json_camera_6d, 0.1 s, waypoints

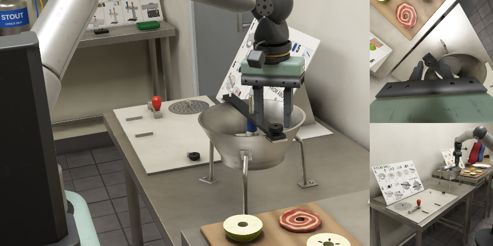R 170 -7 1179, 7 93 36, -93 -7 36, 42. Base. Camera 1434, -7 -93 -36
{"arm": {"position": [0.170, -0.007, 1.179], "rotation": [-0.363, 0.363, -0.858, -0.929, -0.072, 0.363], "gripper": 0.042}, "base": [0.000, 0.000, 0.000]}

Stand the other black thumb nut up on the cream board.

{"arm": {"position": [0.130, -0.046, 1.204], "rotation": [-0.226, 0.365, -0.903, -0.972, -0.023, 0.234], "gripper": 0.042}, "base": [0.000, 0.000, 0.000]}
